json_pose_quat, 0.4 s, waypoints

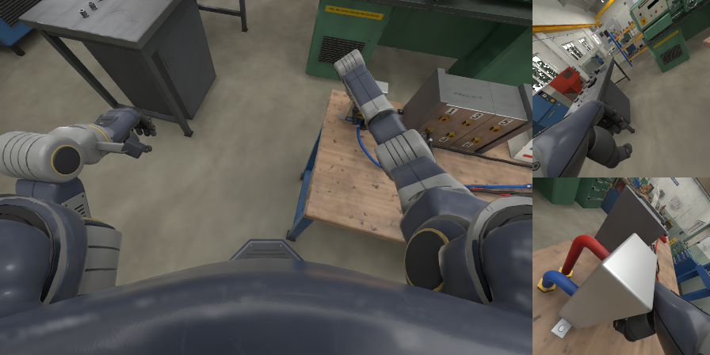R 588 -347 923, -6 1 -100, -19 -98 0, 14, tips 12 33 124, 22 62 126, 4 62 126, -13 57 121, -27 58 109. L 385 298 1097, 20 -1 -98, -98 0 -20, 25, tips 15 -27 124, 21 -67 125, 5 -67 125, -12 -68 121, -27 -70 109. Base. Head 0 66. Camera 92 0 1521, 41 0 -91, 0 -100 0
{"right": {"position": [0.588, -0.347, 0.923], "rotation": [0.004, -0.995, 0.096, 0.032], "gripper": 0.014, "thumb": [0.012, 0.033, 0.124], "index": [0.022, 0.062, 0.126], "middle": [0.004, 0.062, 0.126], "ring": [-0.013, 0.057, 0.121], "little": [-0.027, 0.058, 0.109]}, "left": {"position": [0.385, 0.298, 1.097], "rotation": [0.071, -0.702, 0.705, -0.075], "gripper": 0.025, "thumb": [0.015, -0.027, 0.124], "index": [0.021, -0.067, 0.125], "middle": [0.005, -0.067, 0.125], "ring": [-0.012, -0.068, 0.121], "little": [-0.027, -0.070, 0.109]}, "base": [0.000, 0.000, 0.000], "head": [0.000, 1.150]}

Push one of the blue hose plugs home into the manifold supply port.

{"right": {"position": [0.590, -0.347, 0.923], "rotation": [0.004, -0.995, 0.095, 0.028], "gripper": 0.026, "thumb": [0.016, 0.026, 0.124], "index": [0.021, 0.067, 0.125], "middle": [0.004, 0.067, 0.125], "ring": [-0.013, 0.068, 0.121], "little": [-0.027, 0.069, 0.109]}, "left": {"gripper": 0.026, "index": [0.021, -0.068, 0.125], "ring": [-0.013, -0.067, 0.121], "little": [-0.027, -0.069, 0.110]}, "head": [0.001, 1.149]}
